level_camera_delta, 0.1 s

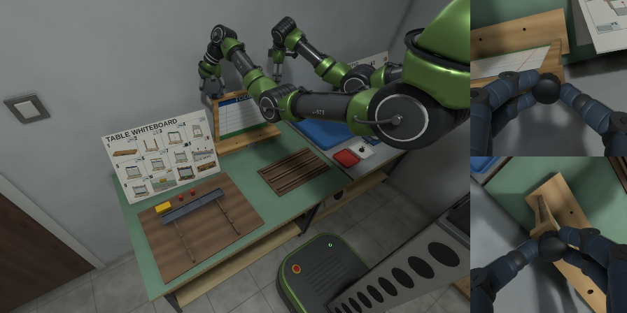R 195 561 1026, 0 100 -10, -6 -10 -99, 18, tips 0 -17 145, 12 18 146, -12 20 146. L -85 560 887, 9 100 1, -98 10 -15, 18, tips 0 17 145, 12 -17 147, -12 -18 146. Base. Camera 874, 1 73 68, 100 -1 0

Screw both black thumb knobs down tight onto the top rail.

R500499500501557499485t500510496i500492498m500489497 L500500501500556501485t500487496i500509496m500509497 B500500500
